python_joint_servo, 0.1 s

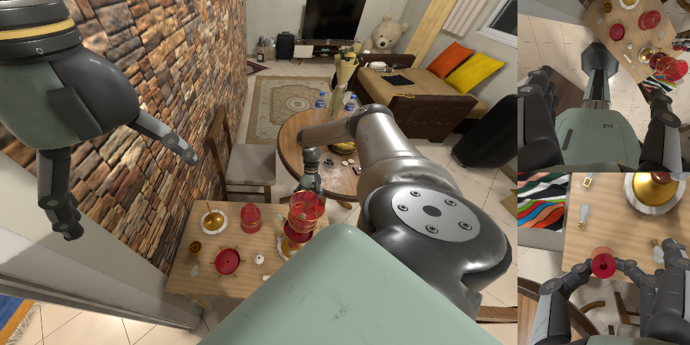R joints 77 60 -126 62 -66 28 31, 352 -549 116, -37 20 -91, 49 87 -1, 18, tips 0 -19 144, 23 82 144, 0 17 146, -23 82 144. L joints 153 10 -97 106 -73 60 -79, 336 -29 671, 0 0 -100, 0 -100 0, 126, tips 0 76 145, 23 -74 147, 0 -74 147, -23 -74 147. Torso joints 854. Base. Camera 117 -54 860, 52 -42 -74, -63 -78 0
right.servo_j([1.345, 1.052, -2.200, 1.082, -1.150, 0.491, 0.545])
right.gripper.move(0.018)
right.move_thumb(0.000, -0.019, 0.144)
right.move_index(0.023, 0.082, 0.144)
right.move_middle(0.000, 0.017, 0.146)
right.move_ring(-0.023, 0.082, 0.144)
left.servo_j([2.668, 0.182, -1.697, 1.851, -1.275, 1.054, -1.375])
left.gripper.move(0.126)
left.move_thumb(0.000, 0.076, 0.145)
left.move_index(0.023, -0.074, 0.147)
left.move_middle(0.000, -0.074, 0.147)
left.move_ring(-0.023, -0.074, 0.147)
torso.move(0.854)
base.move(0.000, 0.000, 0.000)

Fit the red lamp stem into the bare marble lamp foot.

right.servo_j([1.424, 1.100, -2.130, 1.214, -1.219, 0.434, 0.674])
right.gripper.move(0.003)
right.move_thumb(0.000, 0.012, 0.127)
right.move_index(0.023, 0.079, 0.144)
right.move_middle(0.000, -0.029, 0.115)
right.move_ring(-0.023, 0.079, 0.144)
left.servo_j([2.667, 0.184, -1.697, 1.853, -1.275, 1.053, -1.375])
